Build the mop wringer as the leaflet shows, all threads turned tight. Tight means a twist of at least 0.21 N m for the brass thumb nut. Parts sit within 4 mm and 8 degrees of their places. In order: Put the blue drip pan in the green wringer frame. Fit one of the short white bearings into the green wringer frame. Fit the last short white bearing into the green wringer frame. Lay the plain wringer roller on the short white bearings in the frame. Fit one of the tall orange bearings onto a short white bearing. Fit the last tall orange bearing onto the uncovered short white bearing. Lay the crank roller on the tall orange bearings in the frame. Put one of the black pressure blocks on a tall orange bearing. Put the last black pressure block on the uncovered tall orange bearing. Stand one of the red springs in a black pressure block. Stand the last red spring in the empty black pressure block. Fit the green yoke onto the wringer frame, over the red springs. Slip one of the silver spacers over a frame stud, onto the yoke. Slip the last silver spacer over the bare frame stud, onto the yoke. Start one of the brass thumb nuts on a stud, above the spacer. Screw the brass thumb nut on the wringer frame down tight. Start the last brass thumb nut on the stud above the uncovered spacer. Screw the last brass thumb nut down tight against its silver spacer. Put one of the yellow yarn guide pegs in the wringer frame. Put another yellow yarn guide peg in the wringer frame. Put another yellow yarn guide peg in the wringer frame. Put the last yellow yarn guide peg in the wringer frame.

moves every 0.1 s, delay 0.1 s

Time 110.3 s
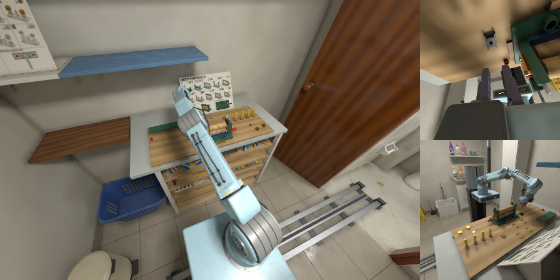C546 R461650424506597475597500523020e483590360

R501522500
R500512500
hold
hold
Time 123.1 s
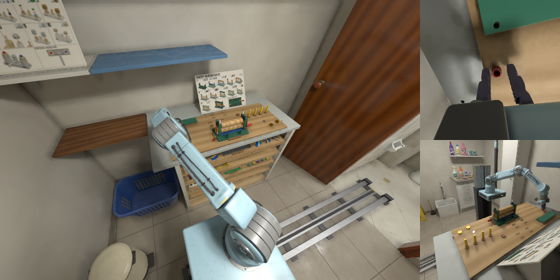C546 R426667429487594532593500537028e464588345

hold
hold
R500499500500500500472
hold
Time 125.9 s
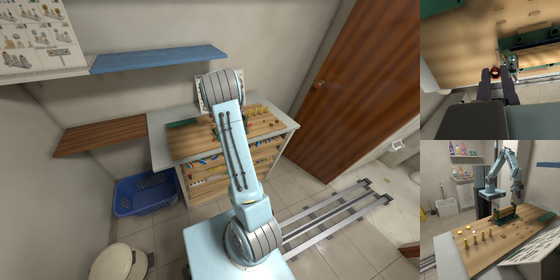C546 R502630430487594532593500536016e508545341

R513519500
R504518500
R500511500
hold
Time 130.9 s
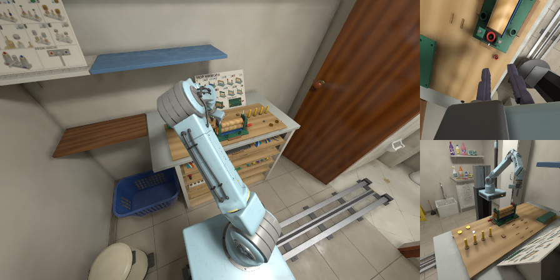C546 R503632420518594528583500445028e480552331

R501538499
R500537499
R500538500
R500536500
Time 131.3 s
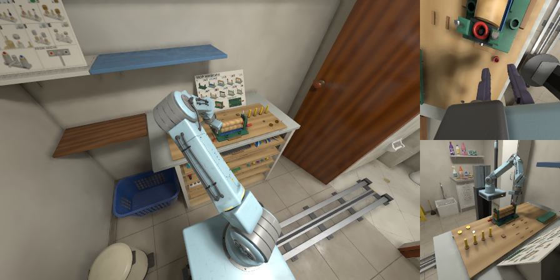C546 R503648419521594527579500438028e476560336

R500530500
R500522500
R500512500
hold
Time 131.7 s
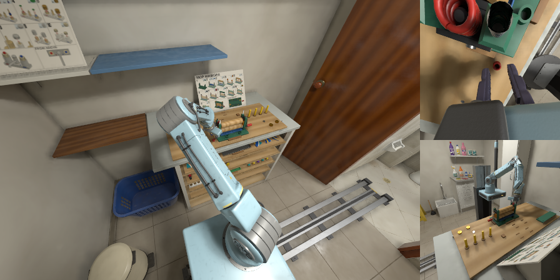C546 R502661419521594527579500438028e475566341

hold
hold
R500509500500500499500
R501518500
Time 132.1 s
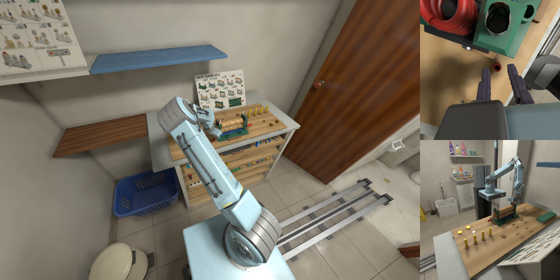C546 R503662419521594527579500438028e475567341

R502519500
R504513499
R502507498
hold
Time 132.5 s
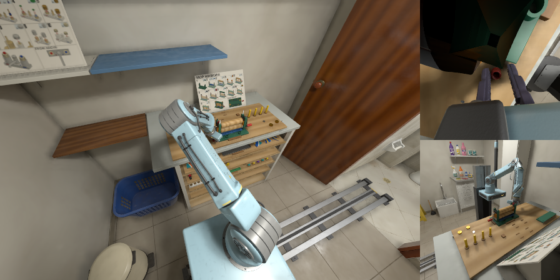C546 R504669419521594527579500438028e475570344

hold
R500500500500500500472
R500500500
hold
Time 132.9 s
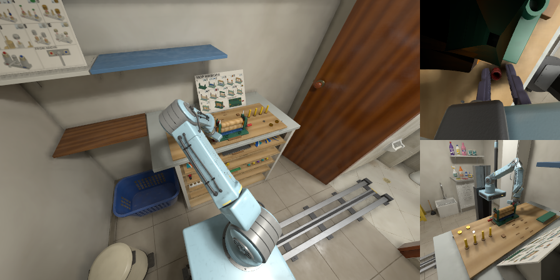C546 R503669419521594527579500438021e475571344

hold
hold
hold
R500487500
R500473500
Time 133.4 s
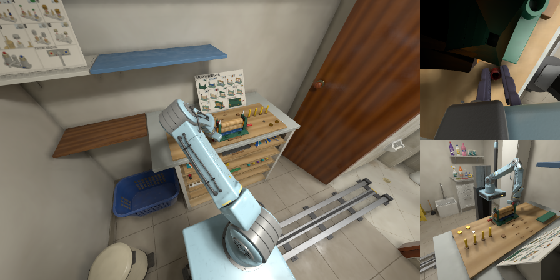C546 R503669419521594527579500438017e475571344

R500463500
R500460500
R500458500
R499456500
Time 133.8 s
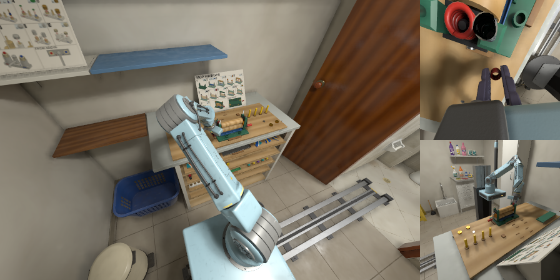C546 R504655419521594527579500438017e476563339

R500457501e502484486
R500457501
R499458501
R502459502500499500500
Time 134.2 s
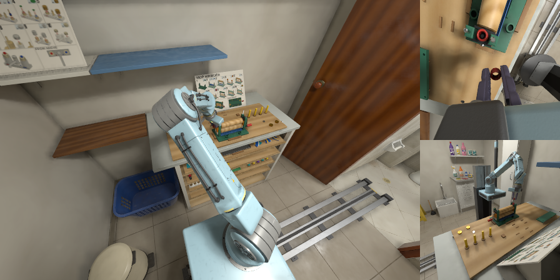C546 R503636419521594527579500438017e477556332

R513466507500494500500
R525476514500488500500
R536489521499480501500
R541499524499475501500
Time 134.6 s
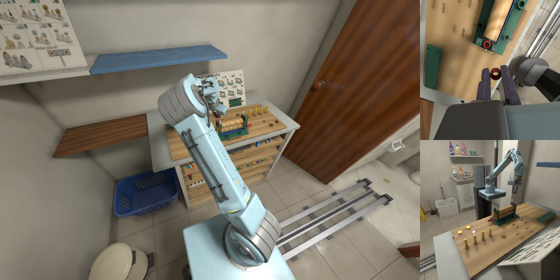C546 R509621422519594529584500446017e485549331

R545505525500472500500
R544508524501471500500
R543510524501472501500e549505525
R543511524500472501500
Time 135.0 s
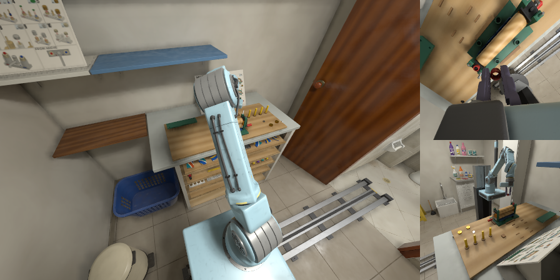C546 R527622433506594533599499484017e507546341

R544513524500471500500
R543514523500473500500
R537519520500480501500
R529525516500487501500
